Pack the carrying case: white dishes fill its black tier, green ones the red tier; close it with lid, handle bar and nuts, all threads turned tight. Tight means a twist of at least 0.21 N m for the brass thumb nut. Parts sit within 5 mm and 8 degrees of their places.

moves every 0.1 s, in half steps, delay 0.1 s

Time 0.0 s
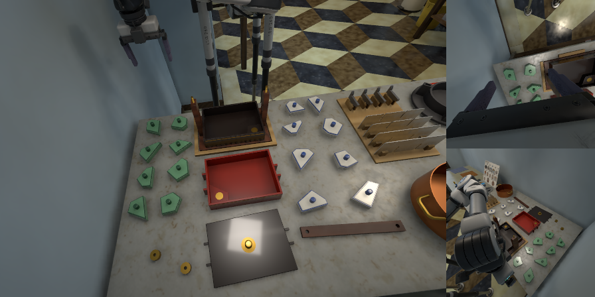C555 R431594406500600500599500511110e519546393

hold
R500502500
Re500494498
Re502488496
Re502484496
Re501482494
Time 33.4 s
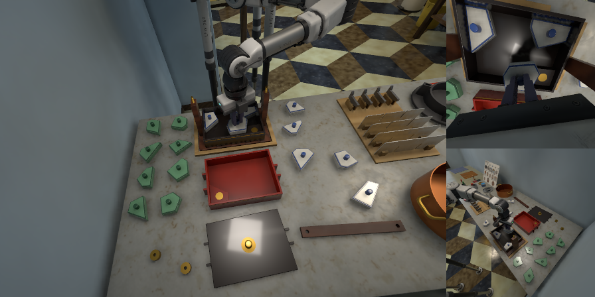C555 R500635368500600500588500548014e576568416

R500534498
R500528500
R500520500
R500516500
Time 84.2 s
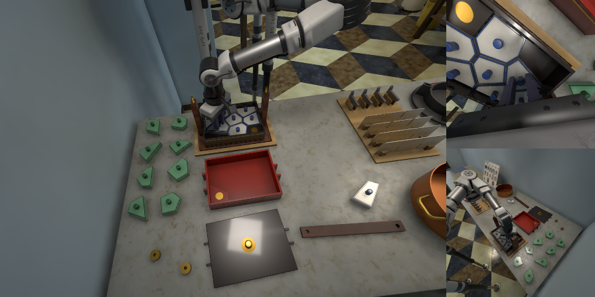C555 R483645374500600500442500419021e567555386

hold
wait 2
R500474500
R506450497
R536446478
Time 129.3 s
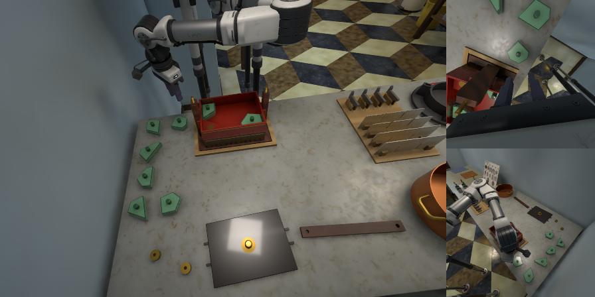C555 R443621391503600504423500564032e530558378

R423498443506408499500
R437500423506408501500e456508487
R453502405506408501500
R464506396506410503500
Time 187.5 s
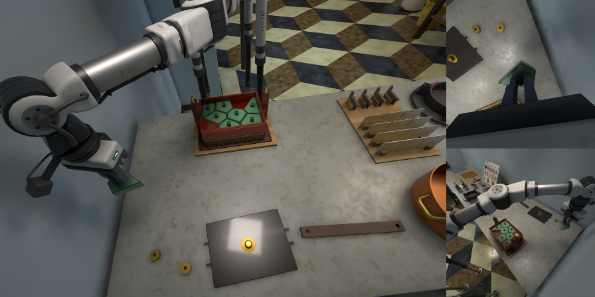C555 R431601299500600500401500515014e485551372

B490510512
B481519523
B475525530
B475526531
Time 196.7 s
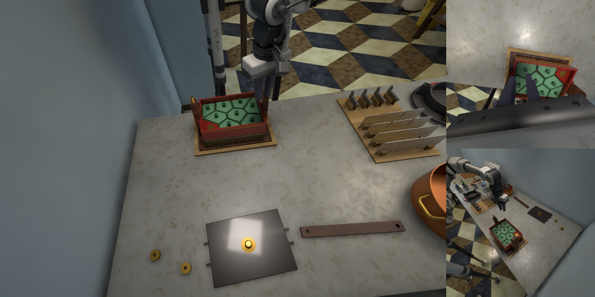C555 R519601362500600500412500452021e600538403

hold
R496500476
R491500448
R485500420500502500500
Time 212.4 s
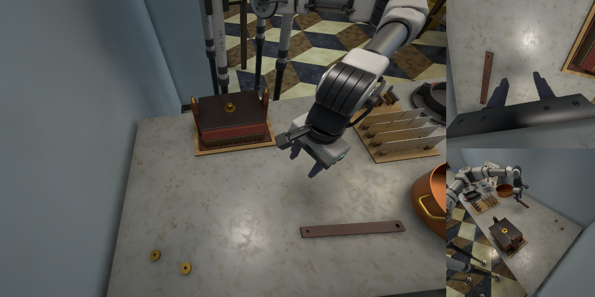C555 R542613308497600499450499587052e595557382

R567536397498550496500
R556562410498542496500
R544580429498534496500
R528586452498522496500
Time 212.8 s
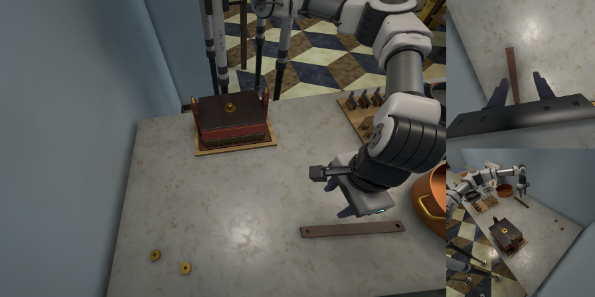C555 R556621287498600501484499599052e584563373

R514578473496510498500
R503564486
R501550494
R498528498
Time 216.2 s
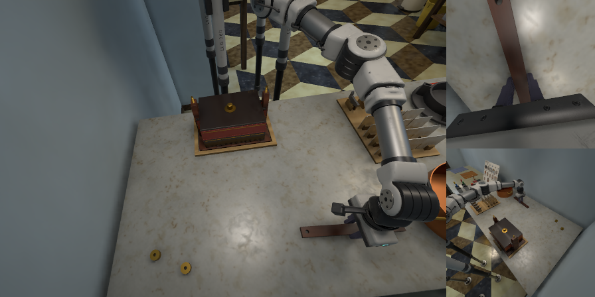C555 R576655282500600501495499600027e579581370

R498448500
R496418500
R492404499
R488396499500500500500
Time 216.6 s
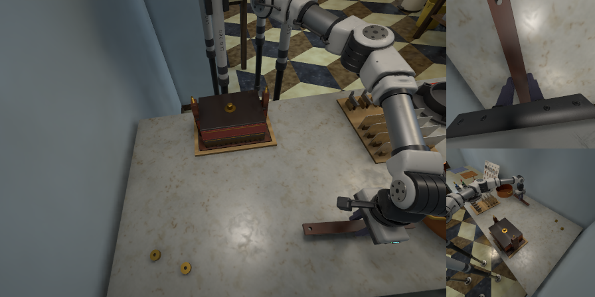C555 R575643282500600500495500600027e581576371

R486396501
R481396508
R474400518500498500500
R463408533
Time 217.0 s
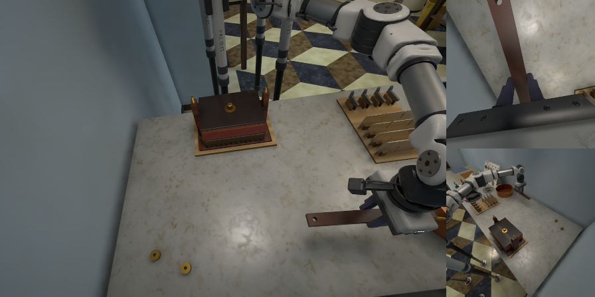C555 R572621282500600500495500600027e583564372

R454418546e528464524
R447436560502498500500
R440454571
R435472579
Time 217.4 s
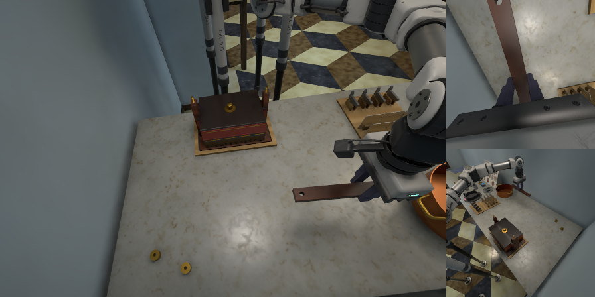C555 R562605293500600500493500600027e589556377

R435484583
R433494585502498502500
R433500585
R435502585502498500500
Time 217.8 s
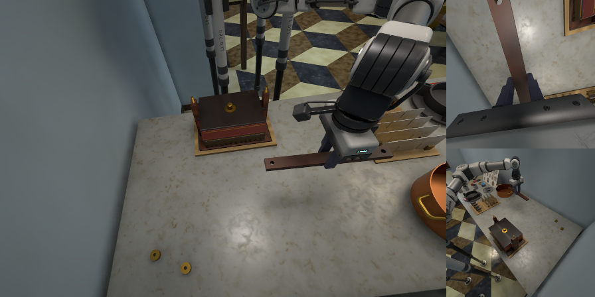C555 R548602310500600500492500600027e596552385

R435500585
R433500585500498502500
R433502587500496502500
R433502587
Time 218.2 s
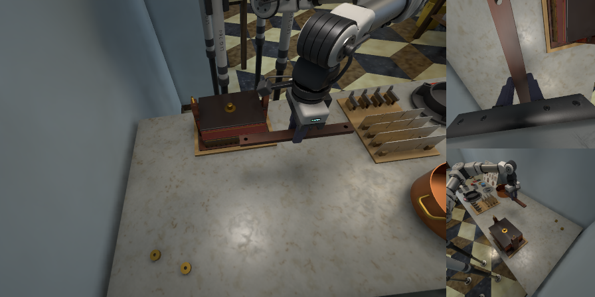C555 R534602328500600499491501600027e600550389

R433500585
R433500585
R433500585502498500500
R435500585
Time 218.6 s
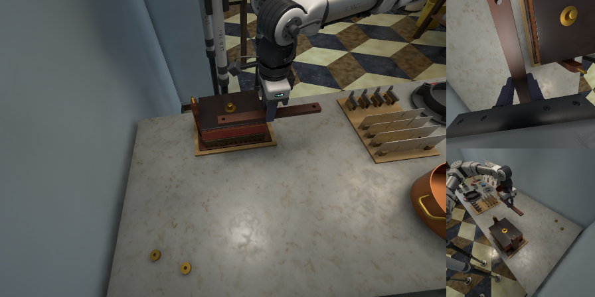C555 R520602346500600499490501599027e599548390

R433502585
R435502583
R437504581502500502500
R444506572
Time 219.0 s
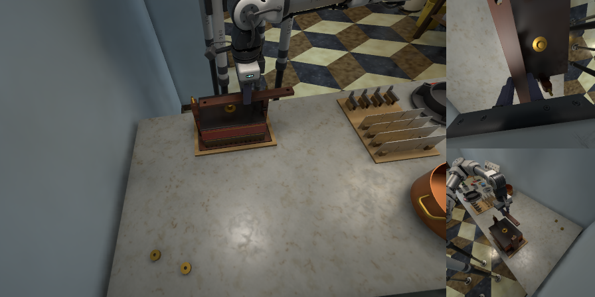C555 R506602364501600500489500599027e594544386

R453508560
R462510547
R473512534
R486510519
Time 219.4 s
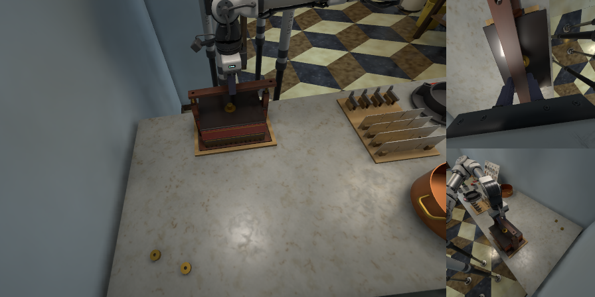C555 R496604376500600500489500599027e587541380

hold
hold
hold
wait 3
R496500500
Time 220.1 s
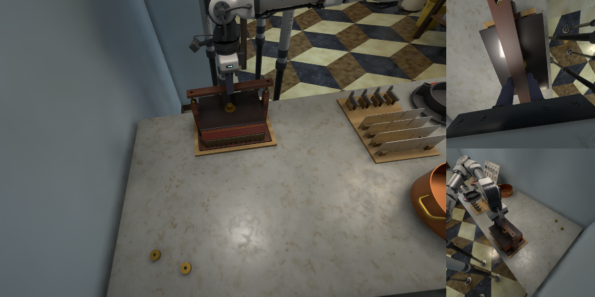C555 R495605378500600500489500599027e585541379

R494502498
R494502498
R498502500
R500504500
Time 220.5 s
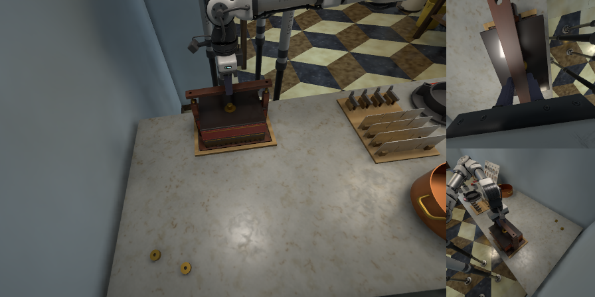C555 R494605377500600500489500599027e584541378

R500506500
R500508500
R500508500
R500506500
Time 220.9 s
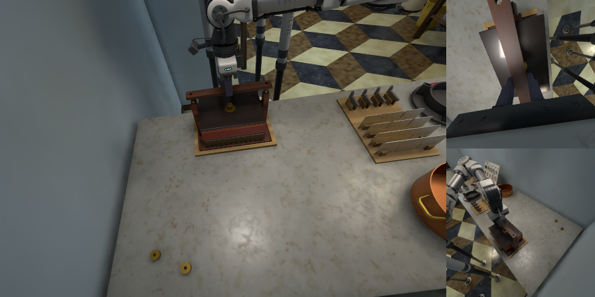C555 R494607377500600500489500599027e584541378

R500506500
hold
hold
hold
R500508500
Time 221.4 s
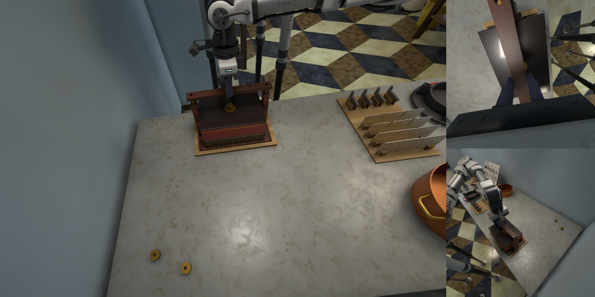C555 R494608377500600500489500599027e584542378

R500516500
R500518502
R500518502e499514494
R500516500
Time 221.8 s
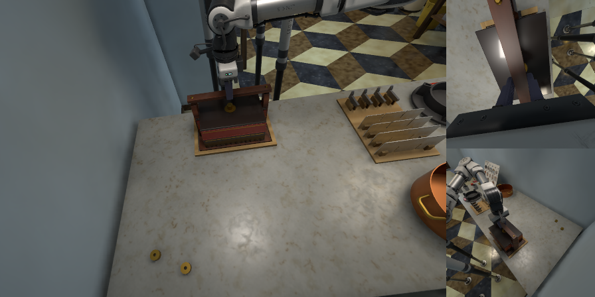C555 R494611377500600500489500599027e584543377

R500512500
R500506500
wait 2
R500504500500498500513
hold
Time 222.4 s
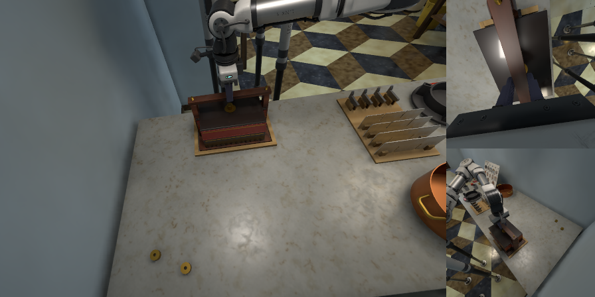C555 R494613377500600500489500599027e584544376

hold
R500504500500500500500
hold
hold
hold
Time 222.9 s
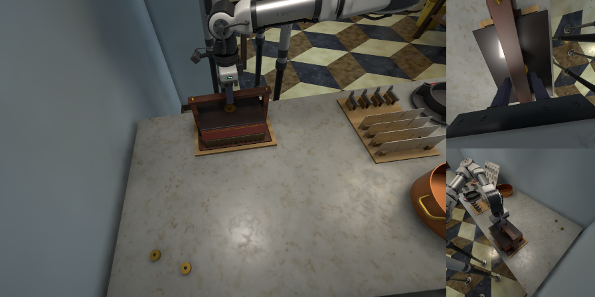C555 R494613377500600500489500599040e584545376

hold
R500472500
R500448500
R500442500
R500452500
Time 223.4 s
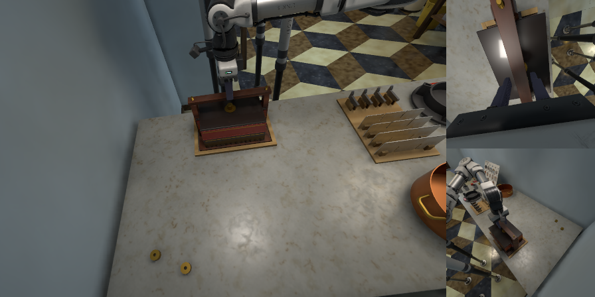C555 R494609377500600500488500599040e585542377

R500472500
R500490500
hold
hold
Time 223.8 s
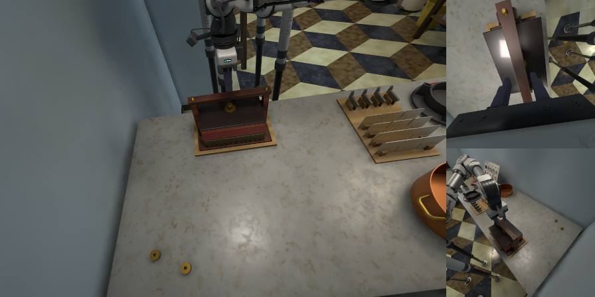C555 R494601377500600500488500599040e585539379

B500499499
B501495489
B502488473
B502481456
B502476446
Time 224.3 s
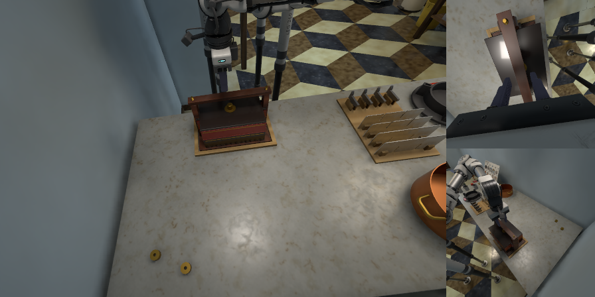C555 R488601377500600500492500600040e578539375

B502475446
B502480455
B502488472
hold
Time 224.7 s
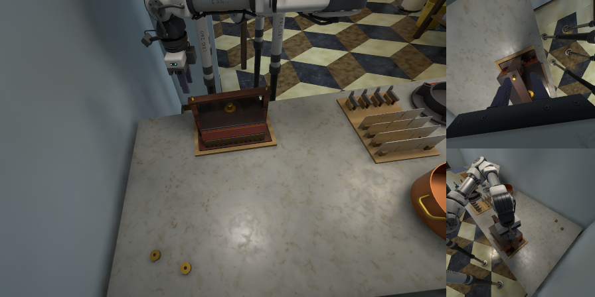C555 R460601379500600500507500600040e549539364

hold
hold
hold
hold
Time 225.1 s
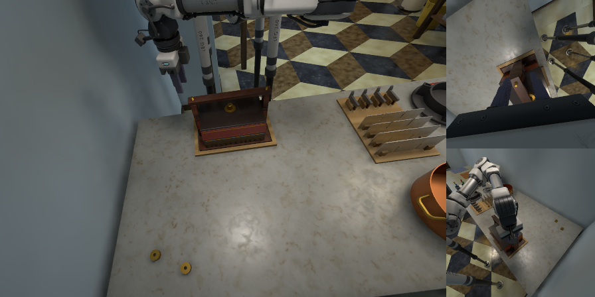C555 R457601379500600500509500600040e546539362

hold
hold
R501500474
R502500445
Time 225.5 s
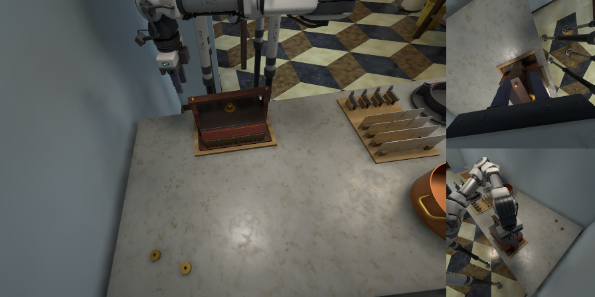C555 R457601379500600500509500600040e546539362

R502500415500496500500
R502500397500490502500
R502500383500482504500
R503498377499474506500
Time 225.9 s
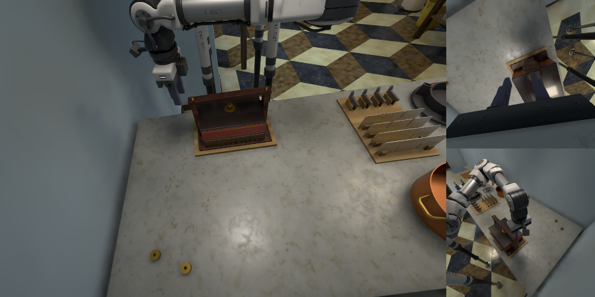C555 R458601363500600501505499600040e548542363

R505498373499468506500
R503500371499462506503
R501500371497460506500
R501500371495458507504
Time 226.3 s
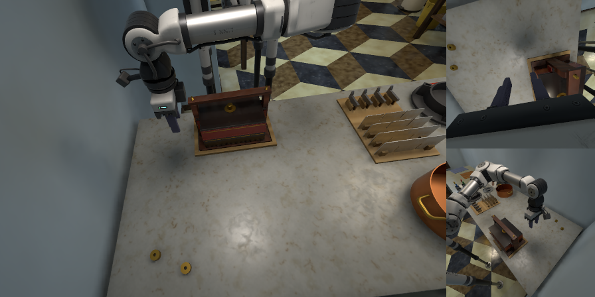C555 R459601337495600501483499599040e548545362

R503498371495454509500
R502498369495452509504
R502498369495452509500
R500500369493454507500
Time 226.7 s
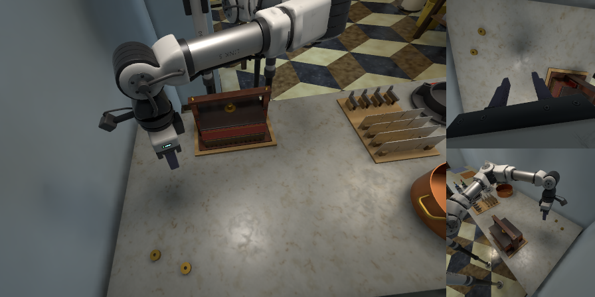C555 R460601309491599496452499588046e542547358

R500502369493454507500
R502506369493454507500
R503522373493456505500
R502542381491458505503
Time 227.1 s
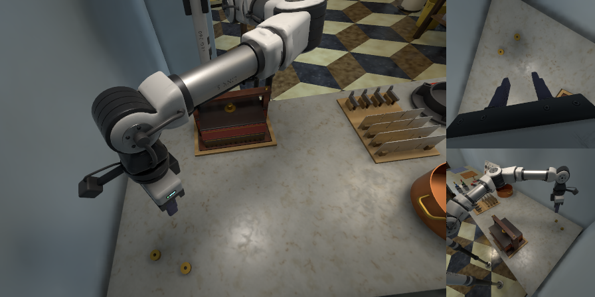C555 R460601282489599489426499567046e529550353

R500570397491460505500
R500592417492464503500
R500608446494470501500
R498610470494476501500
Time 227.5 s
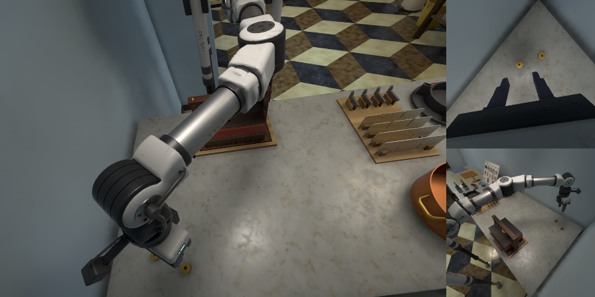C555 R461612262490598482411499546049e512559349

R498598486494486501500
R497580494496494500500
R498564498
R498548500
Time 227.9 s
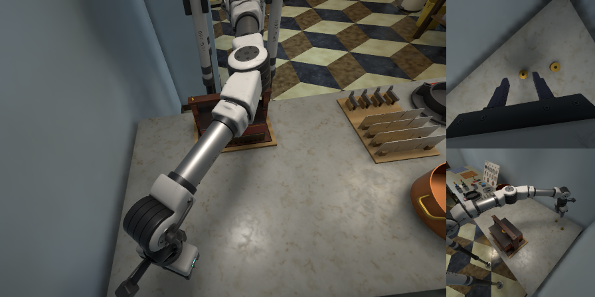C555 R462636256493597478406500533049e508570349

R500526500
R500510500
hold
hold
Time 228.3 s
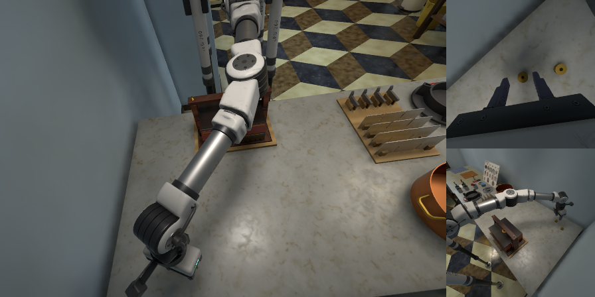C555 R461642256493597477405500533049e507573349

hold
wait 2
R501522506500500502500
R501542510
R503550508
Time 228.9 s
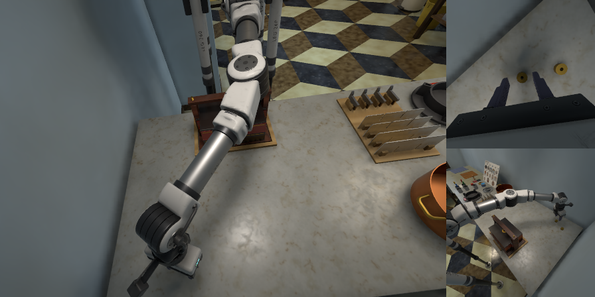C555 R462645257492597478405500533049e508574349

R498542504
R498534504
R498526502
R500514500
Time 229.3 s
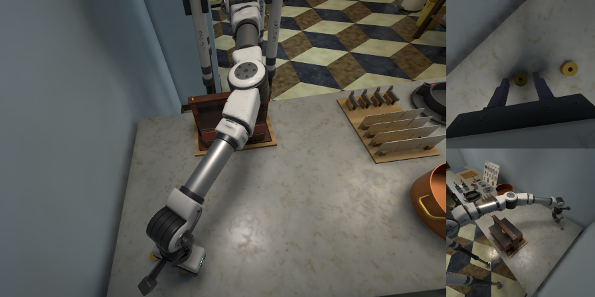C555 R462654258492597478406500533049e508579349

R500504500
R500500500500500500460
R502500500500500500460
R500500500500500500460
hold
R500500500
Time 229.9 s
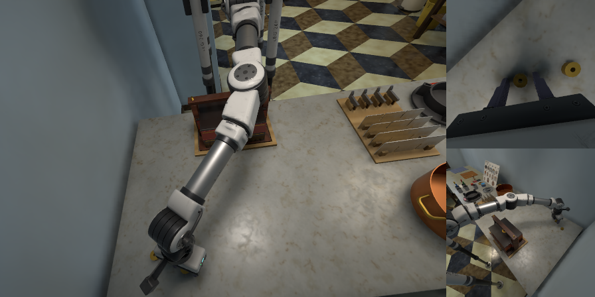C555 R462655258492597477406500533047e508580349

R500500500500500500460
hold
hold
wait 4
R500474500
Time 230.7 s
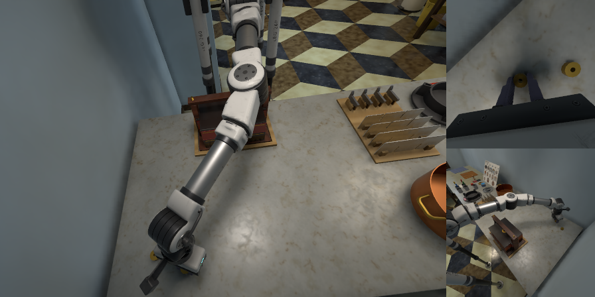C555 R462655258492597477406500533027e507580349

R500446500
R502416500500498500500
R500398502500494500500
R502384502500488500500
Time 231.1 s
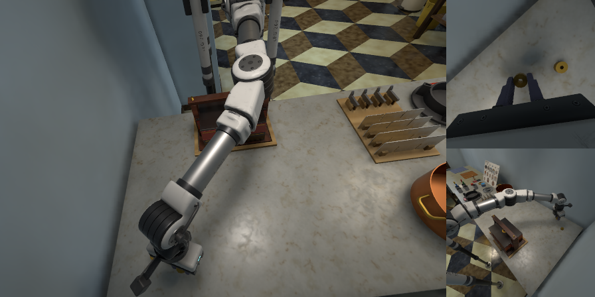C555 R462642258492597477405500532027e510574349

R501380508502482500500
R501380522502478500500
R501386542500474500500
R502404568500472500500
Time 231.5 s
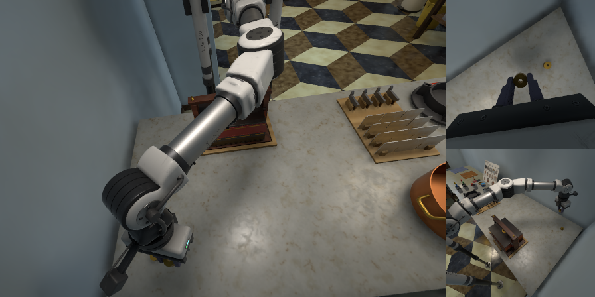C555 R462617261495597476402500518025e514560349

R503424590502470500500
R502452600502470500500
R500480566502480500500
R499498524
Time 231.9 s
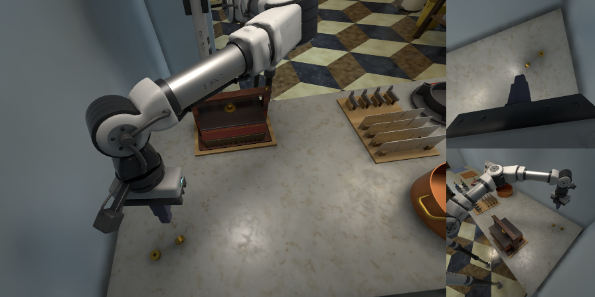C555 R462602279501597475400500497000e527546354

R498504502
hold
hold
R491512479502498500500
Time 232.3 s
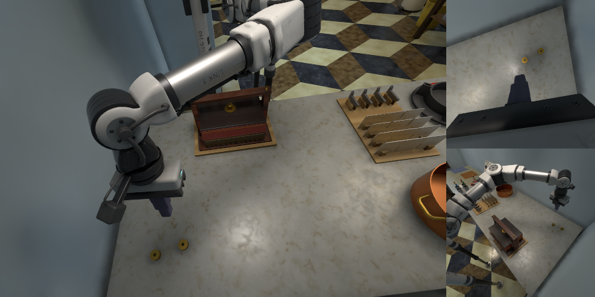C555 R462602280501597476400500496000e529545354

R485530459504492500519
R483564458510478501500
R486594465519462504540
R491612479523454505540
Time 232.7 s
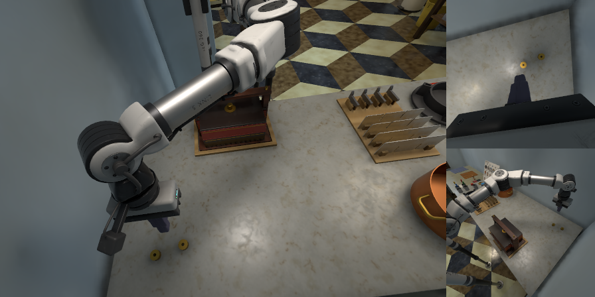C555 R459612273503598482401500484000e520550351

R493616491523452507540
R496602500519458506539
R498584502513470505500
R500564502506484503500
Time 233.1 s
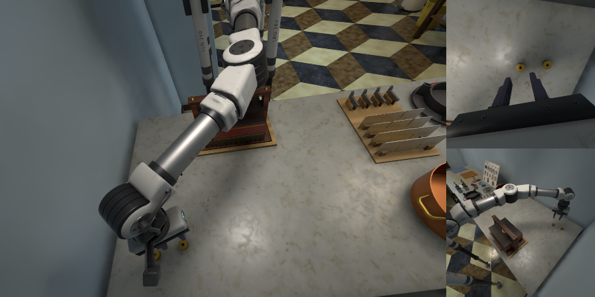C555 R458634271501600498411501454045e506566349

R500550500502494502500
R500526500
R500508500
hold
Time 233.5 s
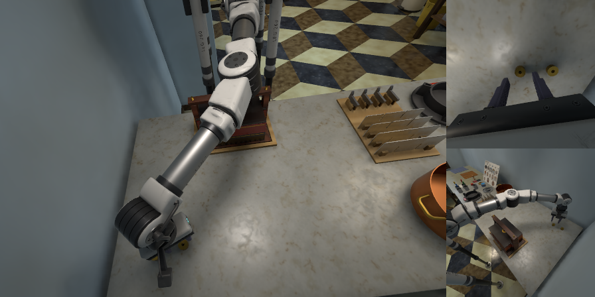C555 R458643272500600501414500450048e503572349

hold
hold
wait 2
R498522502
R498544504
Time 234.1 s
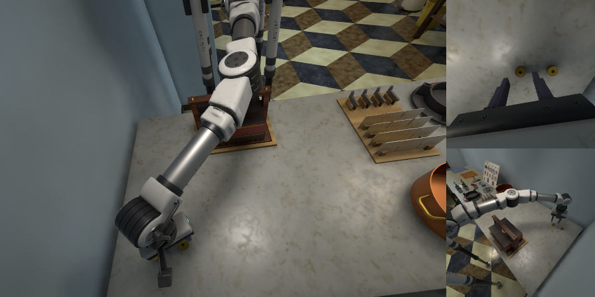C555 R458643272500600500414500450048e503572349

R500552504
R500542502
R500534502
R500526502
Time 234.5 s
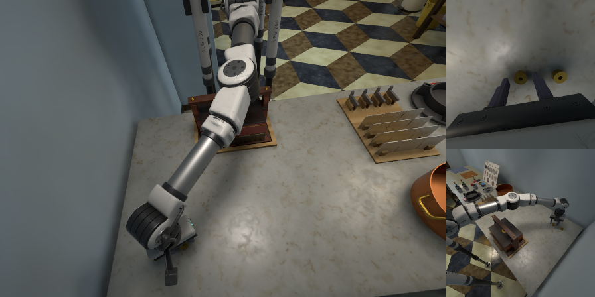C555 R458653272500600500414500450048e502577349

R502514500
hold
hold
R500500500498500500460
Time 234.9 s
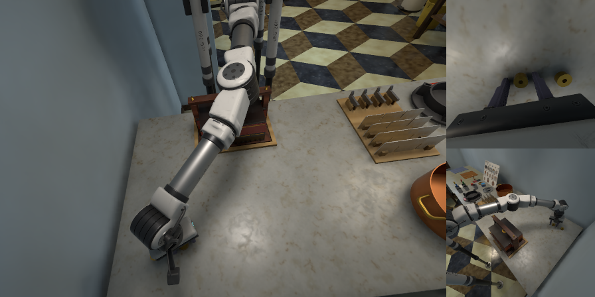C555 R458655272500600500413500450048e501579349

R500500500498500500460
R500500500500500500460
hold
hold
